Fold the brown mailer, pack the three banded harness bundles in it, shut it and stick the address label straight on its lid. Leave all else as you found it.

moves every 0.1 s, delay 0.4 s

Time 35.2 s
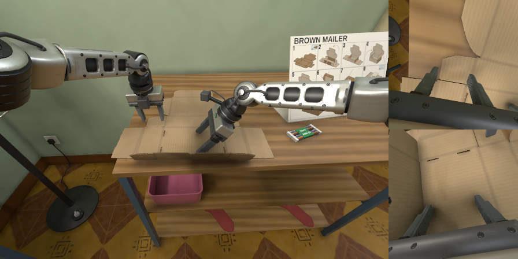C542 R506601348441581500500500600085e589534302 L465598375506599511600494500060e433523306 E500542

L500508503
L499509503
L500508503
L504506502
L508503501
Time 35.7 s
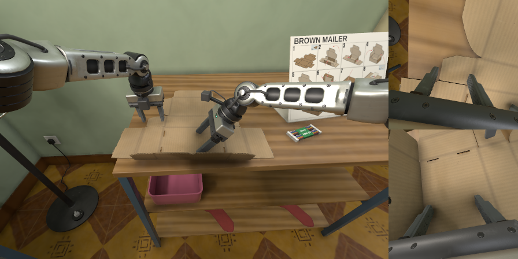C542 R506601348441581500500500600085e589534302 L465599375506599511600494500060e433524307 E500542

L507499501
L504496501
L504492501
L505490501
L506489501
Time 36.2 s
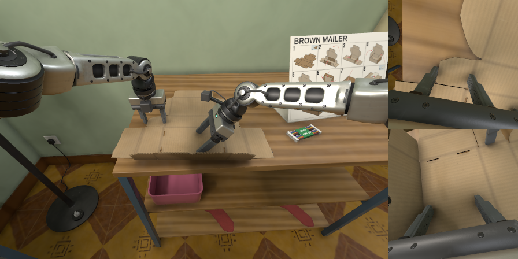C542 R506601348441581500500500600085e589534302 L466602376505599511600495500061e435526307 E500542

L506489501
L501491501
L494496501
L492511501
L494523502
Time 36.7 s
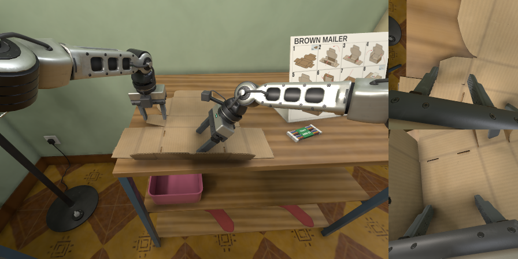C542 R506601348441581500500500600085e589534301 L467596376505599511600495500061e436524307 E500542

L501520502501500500500
L507507501504499500500
L508496500505499500500
L507489501504500500500e494491498
L510485501504500500500
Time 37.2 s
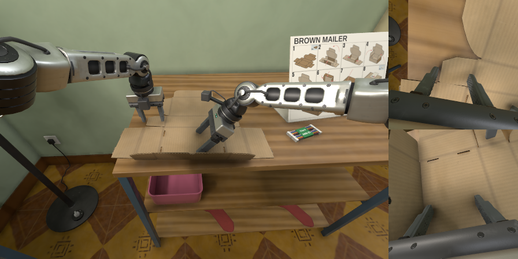C542 R506601348441581500500500600085e589534301 L464600376506599511600494500060e434525307 E500542

L513484501504500499500
L516485503503500498500
L519487505502501498500
L519492506
L515498504500500498493
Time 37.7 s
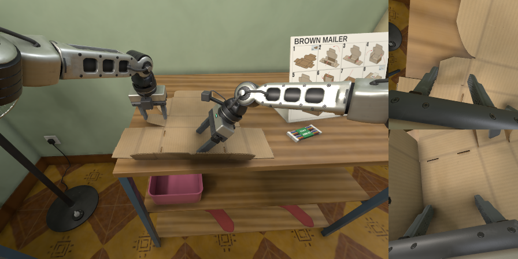C542 R507601348441581500500500600085e589534302 L467595376504598520600496500062e432521306 E500542

L514499502501500495500
R501515499 L519498501502500492493
L523500501501500490500
L527505501500500489493
L526512501500500491500
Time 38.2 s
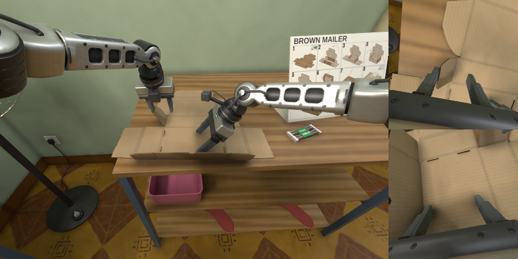C542 R506601348441581500500500600085e589534302 L475590377506597523600494500054e435518306 E500542

L522518502500500494493
L516520502
L511519501500500499493
L505514501
L500506501499500500497
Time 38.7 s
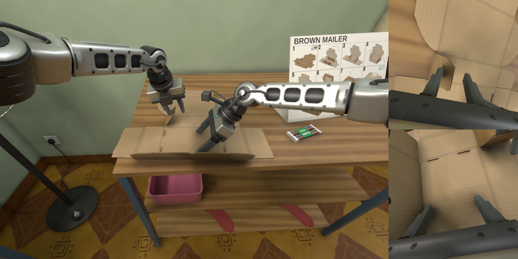C542 R506601348441581500500500600085e589534302 L487591377521595525598479500042e436521307 E500542

L496493502
L492485502
L485482502500500503500
L478484501500500506500
L474490501500500509500
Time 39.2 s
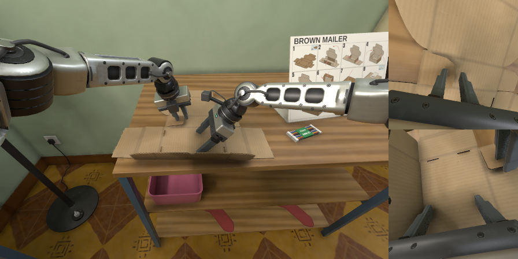C542 R506601348441581500500500600085e589534301 L492598377523594524597476500025e439526308 E500542

L472498502500500512493
L478504508499500513500
L486506513499500511495
L493506510500500507500
hold
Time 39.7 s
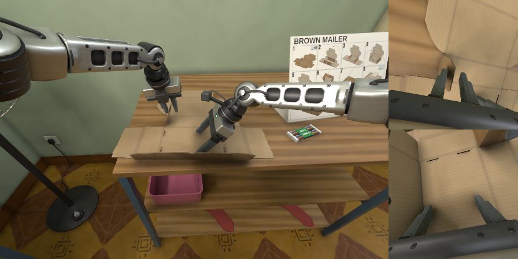C542 R506601348441581500500500600085e589534302 L481589377513596525599486500025e435519306 E500542

hold
L500501501500500500495
hold
L500502502500500500497
hold
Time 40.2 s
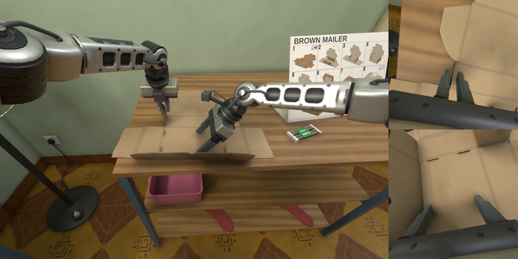C542 R506601348441581500500500600085e589534301 L476591381500597524600500500014e440521307 E500542

L500501501
L499499498500500500497
L499496494501500500500
L499493488502499500500
L500491483503499500504
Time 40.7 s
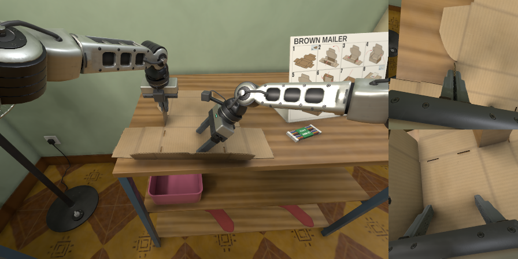C542 R506601348441581500500500600085e589534302 L476591381500597525600500500003e440520307 E500542

L500492478503500501500e480482492
L501493473503501501500
L502498470503500499500
L502504469503500499500e480493492
L502511471503501500500e480503494
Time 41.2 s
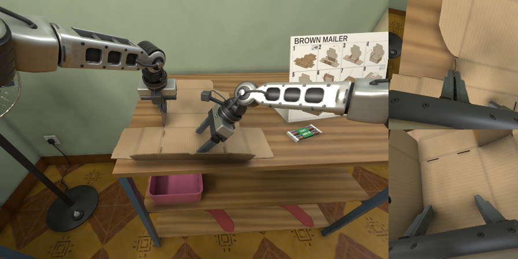C542 R506601348441581499499500600085e589534301 L475589376500595530600500500002e434514305 E500542

L502517474503501500500e483509497
L502520478502501500500e489509499
L502520483501501500500
L502518489500501500500
L501514494
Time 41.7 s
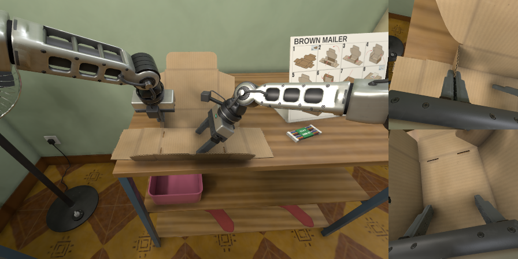C542 R506601348441581499498500600085e589535302 L475588361500591541600500501003e423509300 E500542

L501511497
hold
hold
hold
L500510498499500500500
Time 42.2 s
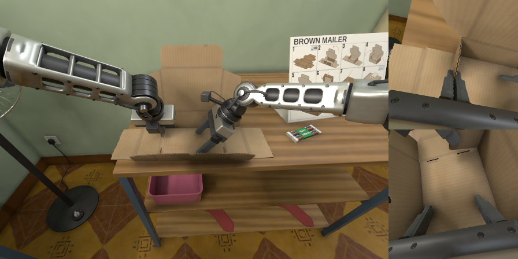C541 R506601348441581499498500600085e589535302 L475594355500589545600500501003e420511300 E500542

L500513496
L500514494498500500500
L500512495497500500500e498511502
L500510496
L500507498498500500500
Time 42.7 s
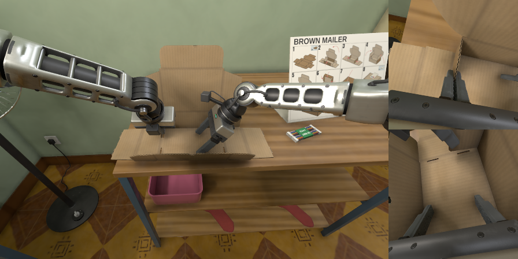C541 R506601348441581499498500600085e589535302 L475595354499589546600500501003e420511300 E500542

hold
hold
R502513501 L500508499499500500490
R502511501 L500511499
R502509501 L500512499499500500500
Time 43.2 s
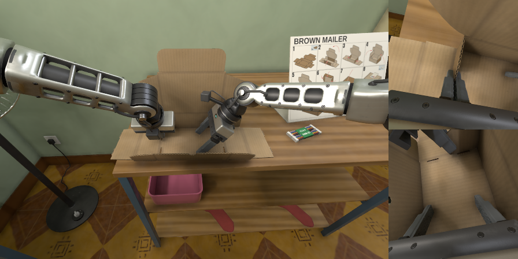C542 R506601348441581499498500600085e589535302 L475597353499589545600500502003e419514300 E500542

R503505501 L500514499500500500500
R508491500500500500500 L500515499
R517476501500499502491
R534474503500499504500
R551485503499499505475
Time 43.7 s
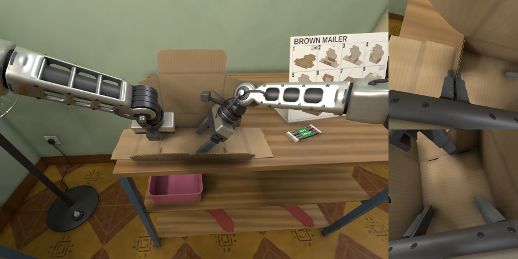C542 R506601348441581499499500600085e589535302 L475598353499588547600500502003e419514300 E500542

R558491507500500506500
R556494514500500506472e524505481
R549498527499501505500
R542501538499502504485
R530503540500502503500
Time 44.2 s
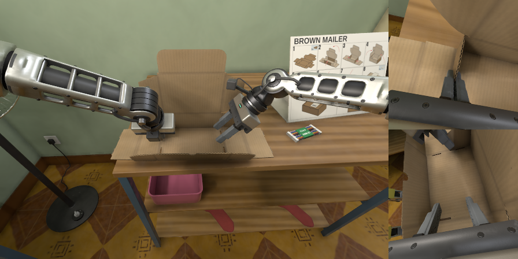C542 R524591348436577499498500600051e600533295 L475598353499588548600500502002e419514300 E500542

R520504539500503502500
R507504533500503502493
R489504524500503501500
R481504515
R487503508e489505504
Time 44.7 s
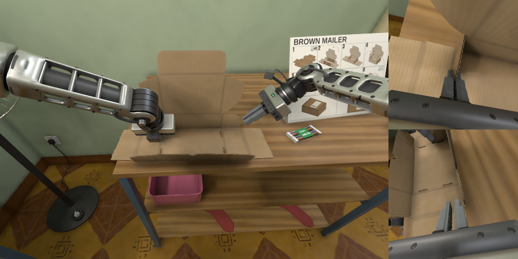C542 R547591364430571501501500600007e602538294 L475598353499588548600500502002e419515300 E500542

R496502504500501499500e498508500
Re501510498
Re500510498
Re499510498
R500501501e498510499
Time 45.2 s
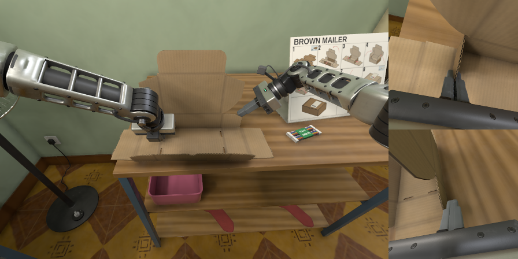C542 R543591373429570503504500600000e588541301 L475598353499588548600500502002e419514300 E500542

Re498510499
R495502496499502500500
R487503487500505500500e524515484
R487503480500510500500e535516475
R490502477500515500500
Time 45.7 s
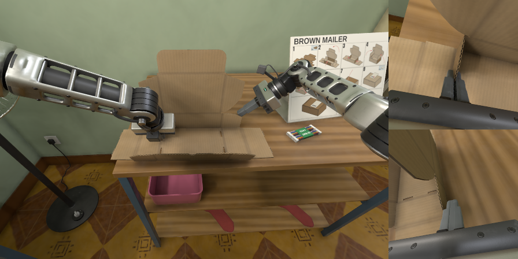C542 R543591373429571503505500600000e588547300 L475598353499588548600500502002e419514300 E500542

R489502476500518500500
R484502476499522501500
R478502480499524501500
R473502487499525502500
R471501494500525503500e497507500
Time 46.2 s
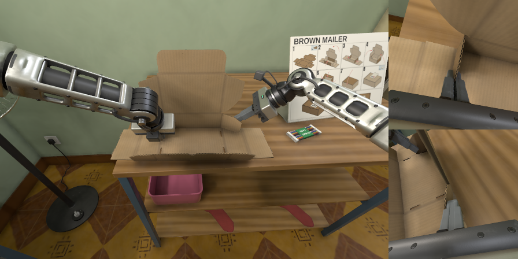C542 R538592364432571517523499597000e601553290 L475598353499588548600500502002e419514300 E500542

R468501500501525503500e486517507
R467501507502524504500
R476500514502523503500
R483500516501519502500
R489500514501514501500
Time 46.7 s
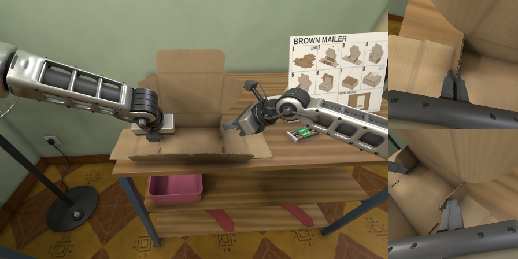C542 R528592357444570544561499579000e610553282 L475599353499588548600500502003e418515300 E500542

R494500510501509501500
hold
R500500501499500499500
R503497498498496495500
R507492494497491490500
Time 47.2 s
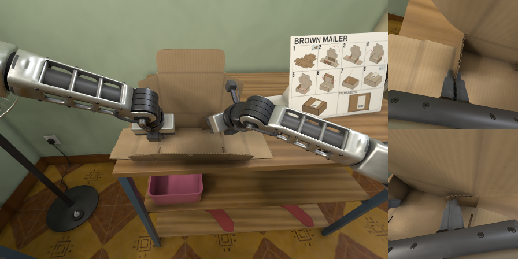C542 R516592363463566566587500549000e598562289 L475599353499588548600500503003e419515300 E500542

R513485489496484484500
R515483483495480480515
R512486479495478480500
R508490477495477482532
R505494475496477483500
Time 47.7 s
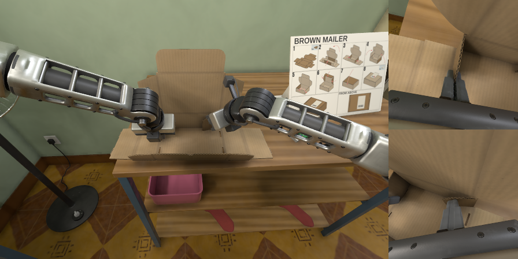C542 R518589361465571561583493556000e598559290 L475599353499588548600500503003e419515300 E500542

R503495474497478485521
R502496473497478485500
R502496473497477485540
R502496474497477486540
R502496479497481488525
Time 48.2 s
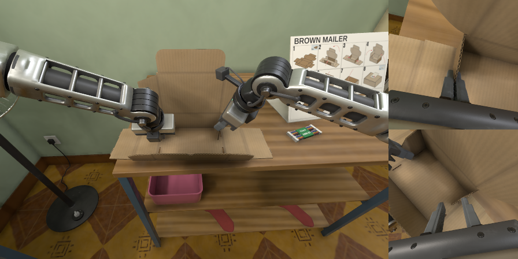C542 R523582348471586541546475585048e602546292 L475599353499588548600500503003e419515300 E500542

R501499489498490493500
hold
hold
hold
hold
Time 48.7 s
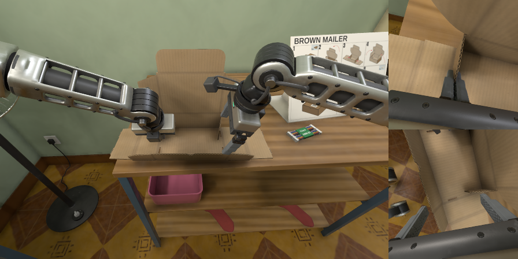C542 R524579335480594528504473596110e601540294 L475599353499588548600500503003e419515300 E500542

hold
hold
hold
R500501502
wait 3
R500514499500501500500
R501525499
R501522505498501500500
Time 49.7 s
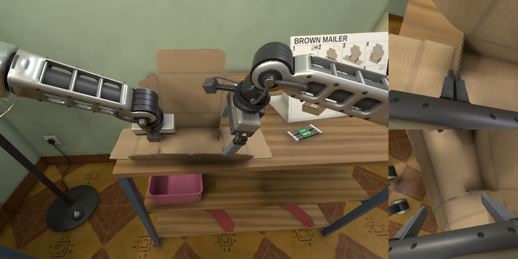C542 R524579335481594527503473596110e601540294 L475599353499588548600500503002e419515300 E500542

R501513513496501500500
R500505519495500500500
R500501522495499500500
R500504517495499500500
R501510509495499500500
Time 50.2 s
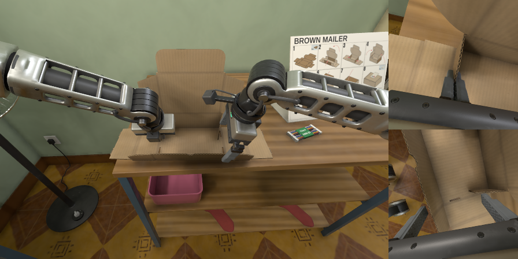C542 R524587336481595525504475597110e601543294 L475599353499588548600500503002e419515300 E500542

R502516503497500500500
R501518499499501500500
R502519498
hold
hold
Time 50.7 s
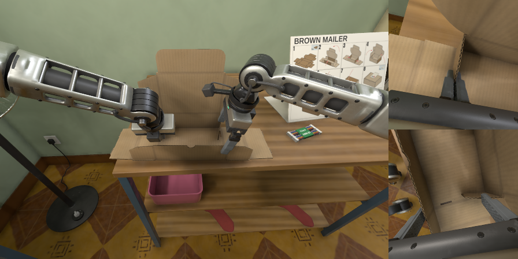C542 R525589343481597516503484599110e596544297 L475599353499588548600500503002e419515300 E500542

R502517498
hold
L501508498
R502517496 L501506498497501500510
L501503498497501500505
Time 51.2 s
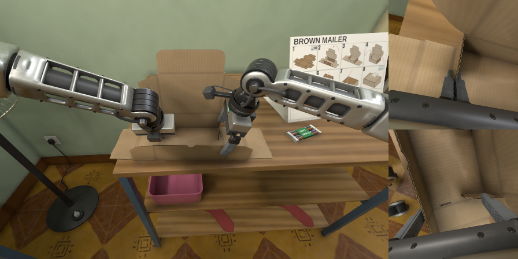C541 R524590344479596521504479598110e597545296 L475599353499588548600500503003e419515301 E500542

L500498498498501500507
L499479497500501500500
L498466493500501500509e490478489
R502516496 L497463489500501498500e486477485
Re496501502 L494470483500500496500e479482482
R502516496493501498500 L487483471499500492500
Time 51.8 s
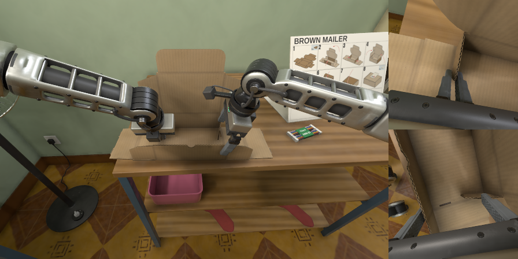C542 R524590344479595522504479598110e598545296 L475597352499589546600500502014e419514300 E500542

L483495461498500488494
L481501458498500487500
L482505460498501487495
L486516474498501491500
L491527491498500496495e484524490
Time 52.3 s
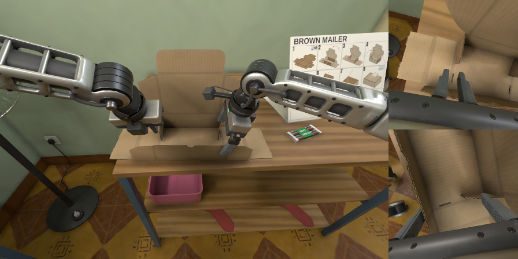C542 R524590344480595522504479598110e598544296 L471582340508588546600491501018e407506291 E500542

L496525509
L499516522
L504507527500500500500
L509501528
L517500526499500500500
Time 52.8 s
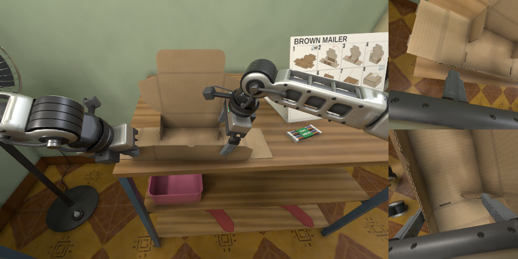C542 R524590344480596522504479598110e598544296 L463589326523587544597474501000e388516276 E500542

L523499522497501500500e525493523
L527500515495501500500e526493522
L528500508494501499500e524496519
L527501500494502499500e521496515
L525501494493502500500e517498512
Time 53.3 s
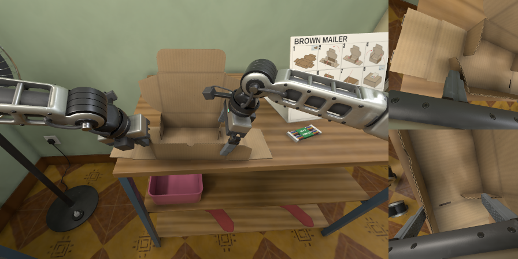C542 R524590344480595522504479598110e598544296 L468592339523588542597474501000e395517285 E500542

L521501491493502500500e513500509
L516502488494502500500e510500506
L510502490495501500500e505499503
L506502493496501500500
L503502497
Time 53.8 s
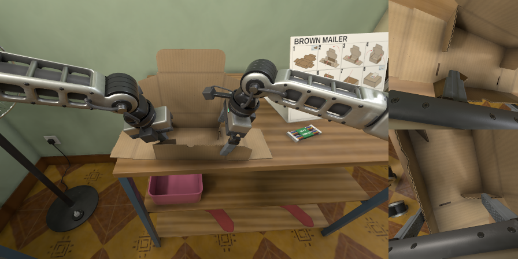C542 R524590344480595522504479598110e598544296 L482591340524592531597474501000e407515294 E500542

L501502498
L495501503503499500500
L487500509508498500500
L475499516512496500500
L467498519514496500500
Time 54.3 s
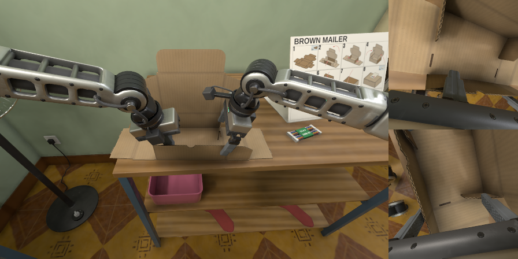C542 R525590344480596522504479598110e598544296 L486591336525594525597474501000e411515296 E500542

L455499515510497500500e468502475
L446500509502499501500e466501470
L448502508494501503500e476500476
L456504508489502506500e491497489
L463504508486502508500e500498499
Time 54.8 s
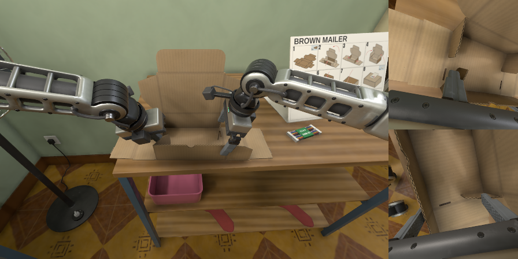C542 R524590344480596522504479598110e598544296 L474590342523587543597474501000e403515291 E500542

L465504508484502509500e506498506
L466505509483503509500e510500511
L467506508483503509500
L472512506485502509500
L478517504487501508500
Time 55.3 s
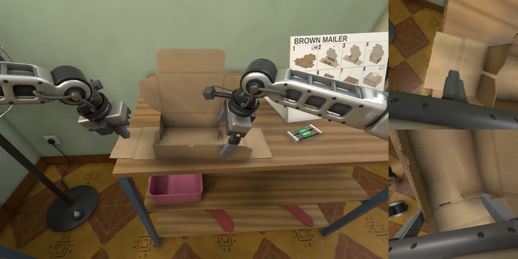C542 R524590344480595522504479598110e598544296 L451591346517594531598482502000e393515282 E500542

L488514502492501505500
hold
L499501501500500501500
hold
L500502502
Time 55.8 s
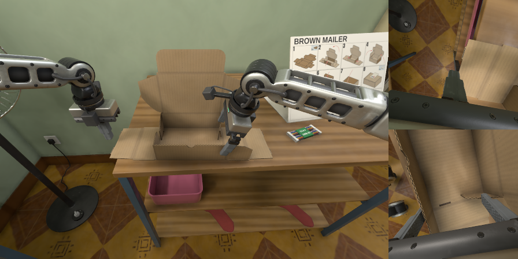C542 R524590344480595522504479598110e598544296 L434596349502600502600498501000e399517289 E500542

L500509503
L501516503
L501519502
L501517503500501500500e500515503
L502511502
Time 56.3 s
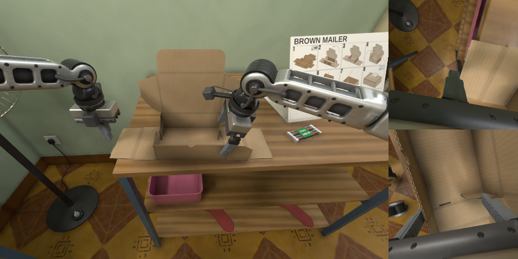C542 R524590344480595522504479598110e598544296 L433598349500600500600500501000e400518290 E500542

L503504501
L507501501
L508501501
L506501501
hold
